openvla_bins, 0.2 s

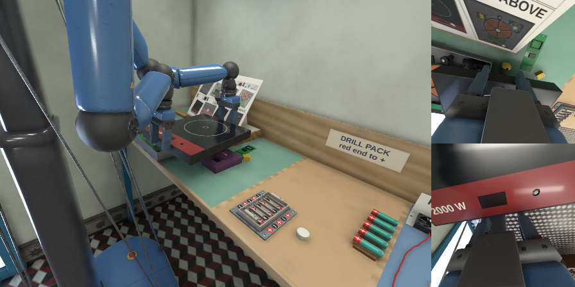R -194 -3 724, -12 92 37, 73 34 -59, 60. L 55 -107 971, -3 88 48, 73 34 -59, 60. Base. Camera 1295, 7 -90 -43

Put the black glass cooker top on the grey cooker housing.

128 128 128 128 128 128 163 128 128 128 128 128 128 163 127 132 127
